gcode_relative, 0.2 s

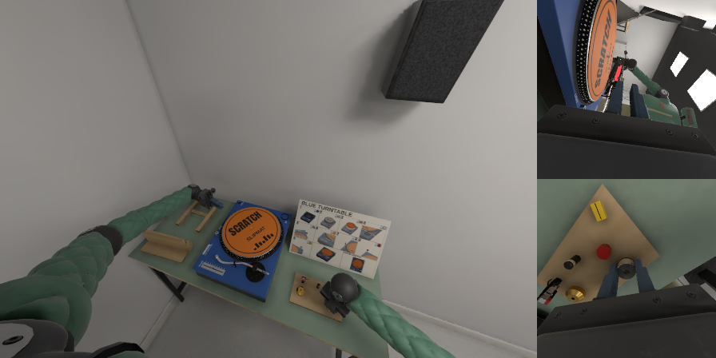R 431 -201 39, 1 0 -100, -64 -76 0, 29. L 758 376 202, -34 -94 -5, -1 -5 100, 13. Base. Head 9 39. Camera 147 16 924, 77 12 -63, 16 -99 0

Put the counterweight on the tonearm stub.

T1 G91 G1 X-0.2 Y0.4 Z13.4 A0.4 B0.1 C0.0 S19.0
